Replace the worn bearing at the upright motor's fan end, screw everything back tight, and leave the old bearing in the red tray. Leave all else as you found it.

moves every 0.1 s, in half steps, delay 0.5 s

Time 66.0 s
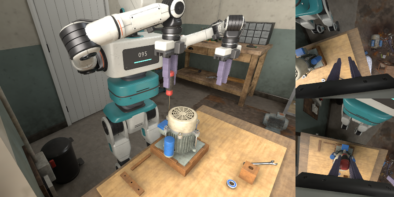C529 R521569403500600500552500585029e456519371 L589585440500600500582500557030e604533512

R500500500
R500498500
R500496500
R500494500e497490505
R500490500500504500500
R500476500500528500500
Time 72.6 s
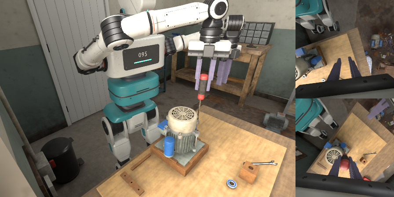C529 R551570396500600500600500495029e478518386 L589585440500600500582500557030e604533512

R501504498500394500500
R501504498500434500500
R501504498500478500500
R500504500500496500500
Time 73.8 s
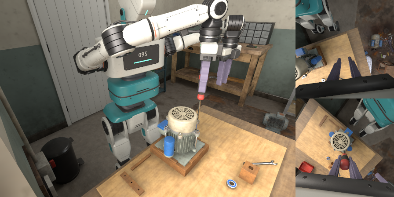C529 R551570395500600500525500597029e479522384 L589585440500600500582500557030e604533512

R502500501500602500500
R502500501500604500500
R503498500501604498500
R503498500501604498500
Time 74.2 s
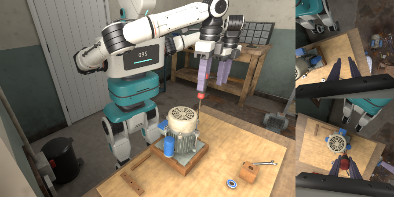C529 R551569396500600500571500571029e479521385 L589585440500600500582500557030e604533512

R500500500500602500500
R500500500500602500500
R503500500500604500500e498482513
R501500498500604500500
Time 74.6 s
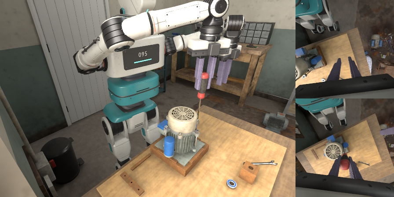C529 R552569396500600500600500499029e479517387 L589585440500600500582500557030e604532512

R501498498500604500500
R501498498500602500500
R501500498500602500500
R500500500500604500500
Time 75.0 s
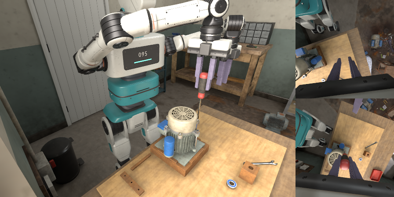C529 R552569396500600500570500428029e478514388 L589585440500600500582500557030e604533512

R500500500500604500500
R500500497500602500500e497480515
R500500497500602500500
R498498499500604500500
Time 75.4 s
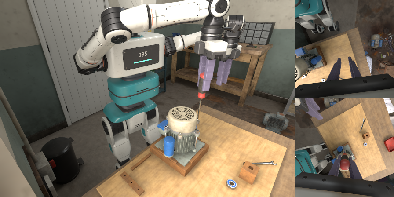C529 R552569395500600500498500400029e478512390 L589585440500600500582500557030e604533512

R498498499500604500500
R498500499499604502500
R497500500499602502500
R499500502500596500500
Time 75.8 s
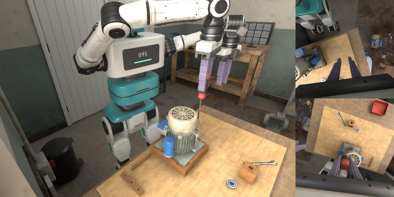C529 R552569395500600500427500431029e477508393 L589585440500600500582500557030e604533512

R498504499500560500500
R498510499500520500500
R500508500
R500504500500492500500
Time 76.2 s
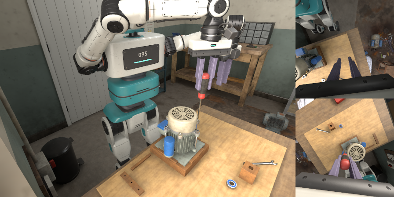C529 R552569395500600500400500504029e477505396 L589585440500600500582500557030e604533512

R503502500500456500500
R503502500500416500500e500510490
R503502500500398500500
R502502501500396500500
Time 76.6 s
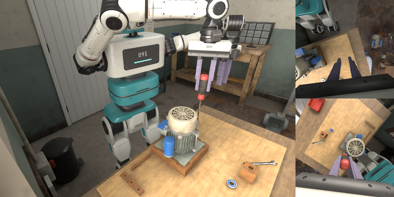C529 R551570395500600500405500531029e476504397 L589585440500600500582500557030e604533512

R500502500501396498500
R500502500501394498500
R502502501500394500500
R502502501500396500500
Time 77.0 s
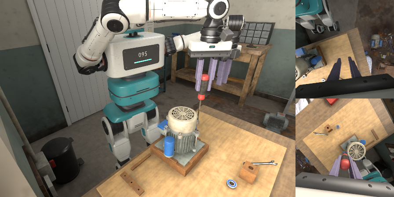C529 R552570395499600500402499479029e477506395 L589585440500600500582500557030e604533512

R502502501500396500500
R500502500500396500500e501512491
R500502500500396500500
R500502500500396500500
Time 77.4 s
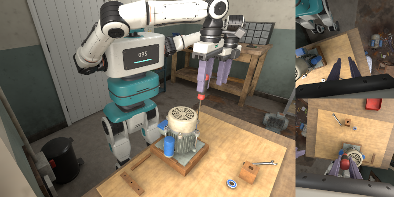C529 R552570395500600500447500415029e477510392 L589585440500600500582500557030e604533512

R500502500500396500500
R500502500500396500500
R500502500500396500500
R500502500500398500500
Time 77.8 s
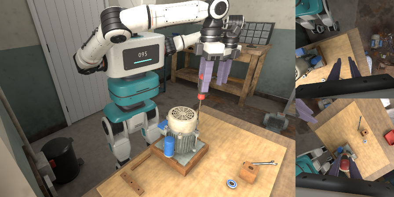C529 R552570396500600500523500403029e478513389 L589585440500600500582500557030e604533512

R498502499500398500500e500508493
R498502499500396500500
R498502499500396500500
R498502499500396500500
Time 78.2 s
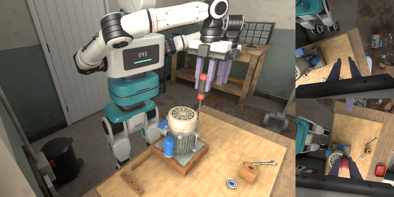C529 R552570396500600500586500449029e478516387 L589585440500600500582500557030e604533512

R498504499500396500500
R501504498500398500500
R501504498500398500500
R501502498500404500500
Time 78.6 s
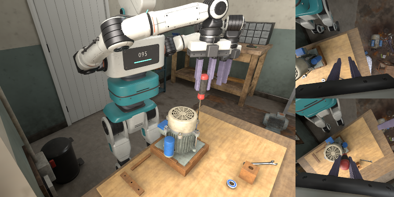C529 R551570396500600500597500525029e479519386 L589585440500600500582500557030e604533512

R501504498500440500500
R500504500500480500500
hold
R500504500500500500500
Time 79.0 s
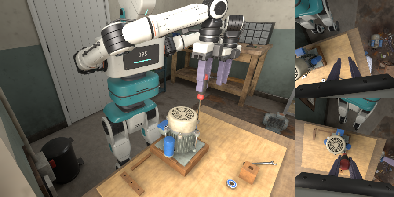C529 R551570395500600500550500587029e479522384 L589585440500600500582500557030e604533512

R500502500
R502496501
R502490501500508500500
R502490501500544500500e497484508
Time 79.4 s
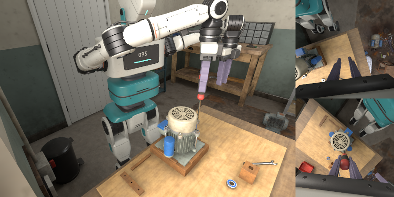C529 R551570395500600500525500597029e479523384 L589585440500600500582500557030e604533512

R499496502500584500500
R499500502500602500500
R502500501500604500500
R502500501500602500500
R502498501500602500500
